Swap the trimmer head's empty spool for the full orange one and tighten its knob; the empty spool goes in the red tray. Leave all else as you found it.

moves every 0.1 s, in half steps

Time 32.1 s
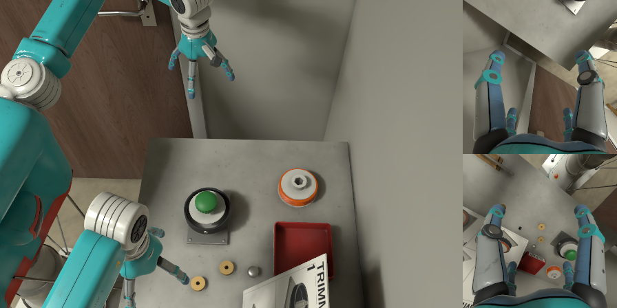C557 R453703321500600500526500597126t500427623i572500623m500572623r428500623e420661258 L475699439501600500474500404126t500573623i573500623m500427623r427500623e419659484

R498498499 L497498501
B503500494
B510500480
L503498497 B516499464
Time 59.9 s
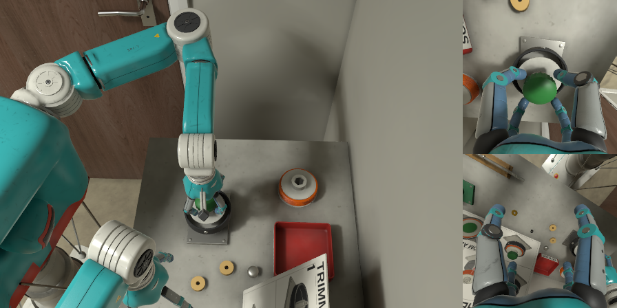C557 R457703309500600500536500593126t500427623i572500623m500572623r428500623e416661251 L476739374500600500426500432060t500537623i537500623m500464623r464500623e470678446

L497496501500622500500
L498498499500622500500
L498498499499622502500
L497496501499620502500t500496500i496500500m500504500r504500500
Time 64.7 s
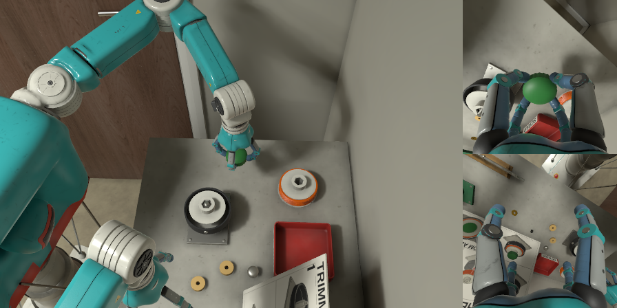C557 R456703309500600500536500593126t500427623i572500623m500572623r428500623e416660251 L494739405500600500525500597046t500529622i529500622m500470623r470500622e456674466

L503590510i471499486r529499486e512534492
L498574504i471499486r529499486e513528488
L498548499i471499486r529499486
L498530499500500500500i471499486r529499486
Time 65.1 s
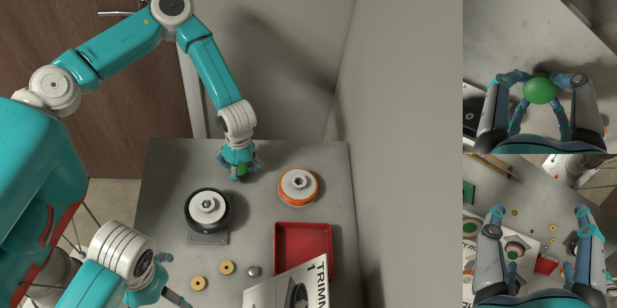C557 R457703309500600500536500593126t500427623i572500623m500572623r428500623e416660251 L495758407500600500525500597046t500529622i529500622m500470623r470500622e458680465

L498512499i471499486r529499486
Li471498486r529498486
Li470498486r529498486
Li470498486m500531484r529498486
Lt500484494i477499491m500525490r523499491
Lt500494499i492500498m500509498r508500498
Lt500501500i501500500m500499500r499500500
Lt500502500i502500500m500498500r498500500
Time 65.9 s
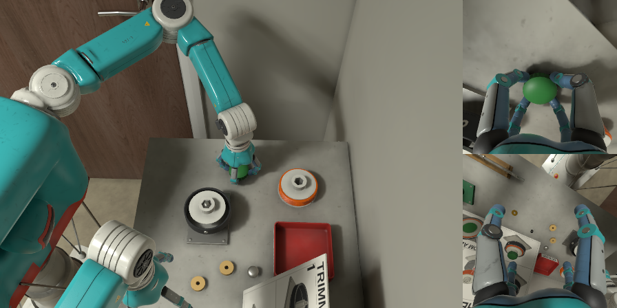C557 R456703309500600500536500593126t500427623i572500623m500572623r428500623e416660251 L495760407500600500525500597048t500530623i530500623m500469623r469500622e458681465

L499494502t500503500i503500500m500497500r497500500
L499472502t500504500i503500500m500496500r497500500
L498442499500502500500t500506500i506500500m500494500r494500500
L496408494500516500500
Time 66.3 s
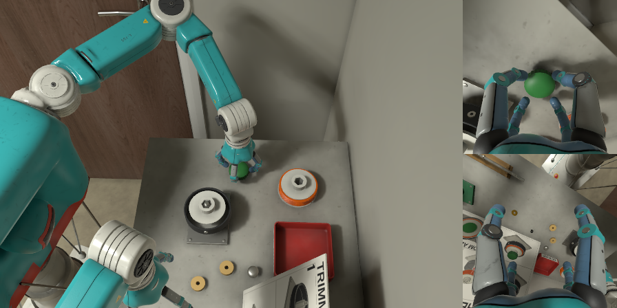C557 R457703309500600500536500593126t500427623i572500623m500572623r428500623e416660251 L495755407500600500525500597057t500535623i534500623m500465623r465500623e458679465

L491392485500532500500
L479398461500538500500
L464418435500540500500
L450452412500542500500i501500500
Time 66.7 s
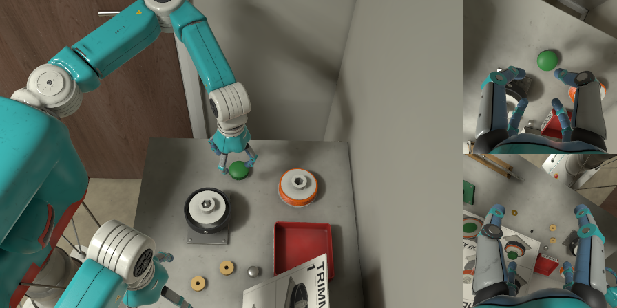C557 R456703309500600500536500593126t500427623i572500623m500572623r428500623e416660251 L491734400500600500549500587063t500538623i538500623m500462623r462500622e458672464

L442484400500542500500e544502445
L440504398499540502500e549510434
L443514403499538502500t500496500i496500500m500504500r504500500e548516427
L460532434500528500500t500488500i488500500m500512500r511500500e534524443
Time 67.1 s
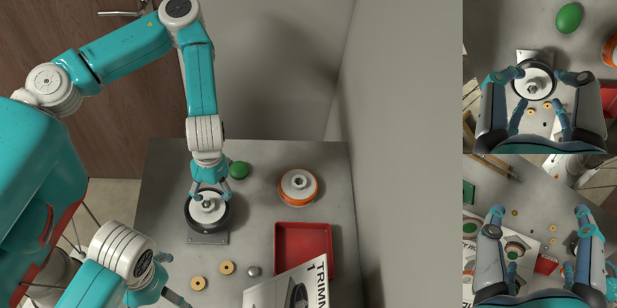C557 R456703309499600500536500593126t500427623i572500623m500572623r428500623e416661251 L478734379500600500573500568063t500538623i538500623m500462623r462500622e468674450

L479546467500518500500e519524469
L491544490t500488500i488500500m500512500r511500500e510524491
L496530498498502499500i489500500m500511500r511500500
L500514500i496500500m500505500
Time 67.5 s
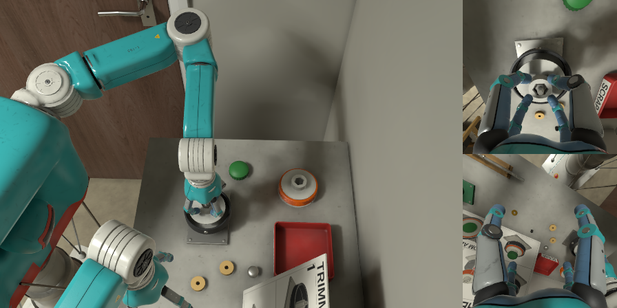C557 R457702309500600500536500593126t500427623i572500623m500572623r428500623e416660251 L476743374500600500578500562036t500525623i525500623m500475623r474500623e470678446

L499504502t500501500i495500500m500505500r504500500
Lt500493497i491500496m500510496r507500497
Lt500481491i474500486m500526486r523500488
Lt500471483i463500474m500537474r535500476
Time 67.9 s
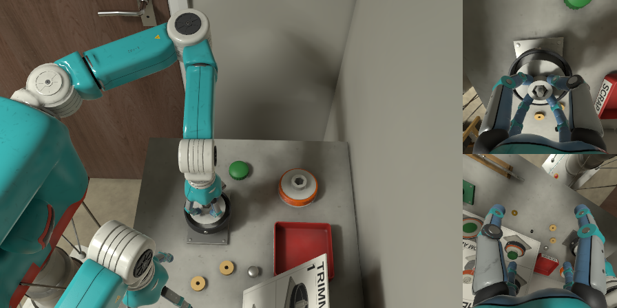C557 R456703309500600500536500593126t500427623i572500623m500572623r428500623e416660251 L476744374500600500578500562033t500523623i523500623m500477623r477500623e470679446

Lt500470481i461500471m500539470r538500472
hold
Li462500472r537500473
L498494499
L498482499t500472482
L498466499
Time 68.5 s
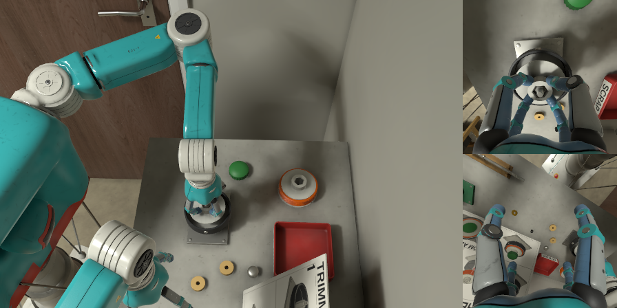C557 R457703309500600500536500593126t500427623i572500623m500572623r428500623e416660251 L476743374500600500578500562031t500522622i522500622m500478622r478500622e470678446

L499438502
L505416498
L537422483
L574444468
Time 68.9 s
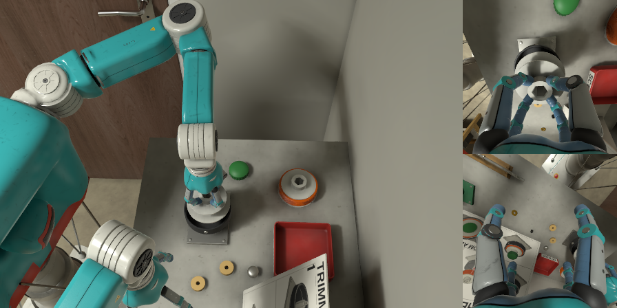C557 R456702309500600500536500593126t500427623i572500623m500572623r428500623e416660251 L479728373500600500578500562031t500522622i522500622m500478622r478500622e470672445

L598472456
L608488453
L609496452
L609498452
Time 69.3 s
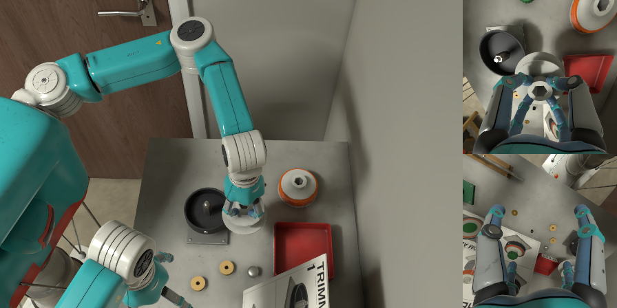C557 R457703309500600500536500593126t500427623i572500623m500572623r428500623e416660251 L501725363499600500578501562031t500522622i522500622m500478622r478500622e475674431

L606502453
L603506456501500498500
L590520461
L576540467
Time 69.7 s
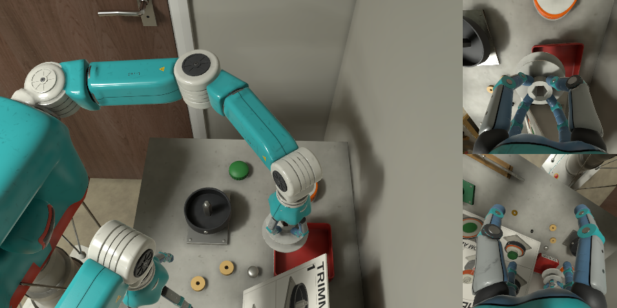C557 R457703309500600500536500593126t500427623i572500623m500572623r428500623e416660251 L522727353499600500578501562031t500522622i522500622m500478622r478500622e477677409

L556552475
L529554488
L510544497
L501522503
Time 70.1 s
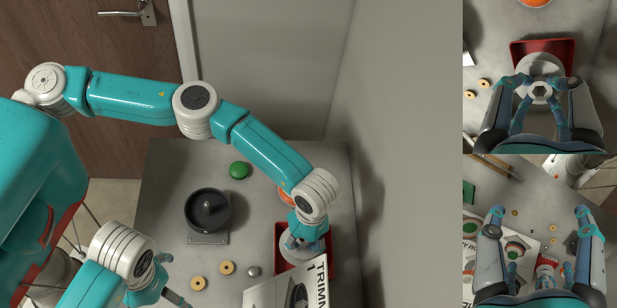C557 R457703309500600500536500593126t500427623i572500623m500572623r428500623e416660251 L530737349499600500578501562031t500522622i522500622m500478622r478500622e476683397

hold
L498496499501500498500
hold
L499504502
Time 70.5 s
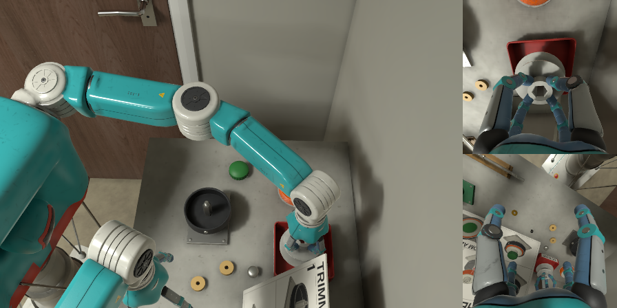C557 R457703309500600500536500593126t500427623i572500623m500572623r428500623e416660251 L530739349500600500578500562031t500522622i522500622m500478622r478500622e476684397

L505522504
L505538504
L503544503
L499540502
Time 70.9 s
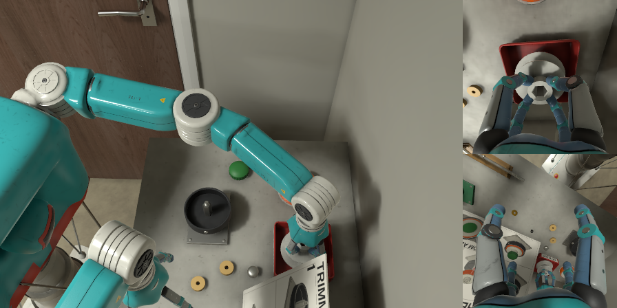C557 R457703309500600500536500593126t500427623i572500623m500572623r428500623e416660251 L531746350500600500578500562031t500522622i522500622m500478622r478500622e475688396

L497532501
L497518501
L498506499
hold
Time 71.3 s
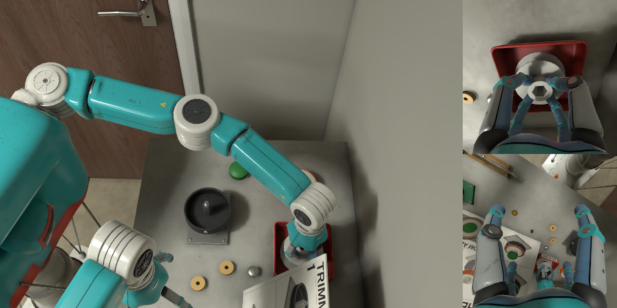C557 R457703309500600500536500593126t500427623i572500623m500572623r428500623e416660251 L531751350500600500578500562031t500522622i522500622m500478622r478500622e475690395

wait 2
Lt500483492i476500487m500524487r523500488
Lt500498499i497500499m500503499r503500499
Lt500501500i501500500m500499500r499500500
L497496501t500502500i502500500m500498500r498500500
L497476501t500503500i503500500m500497500r497500500
L498450504t500507500i507500500m500492500r493500500
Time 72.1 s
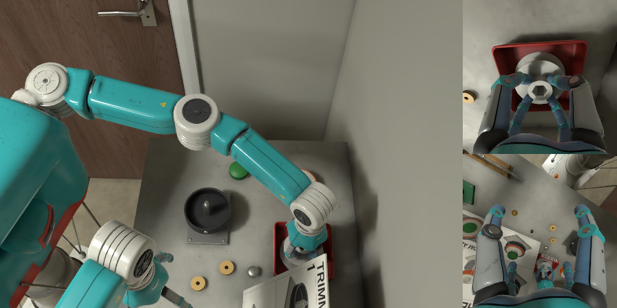C557 R457703309499600500536500593126t500427623i572500623m500572623r428500623e416660251 L531750350500600500578500562037t500526623i525500623m500475623r475500622e475690395

L500422522t500513500i514500500m500486500r486500500
L499412545r489500501
L499432575m500492500r492500501
L498462599
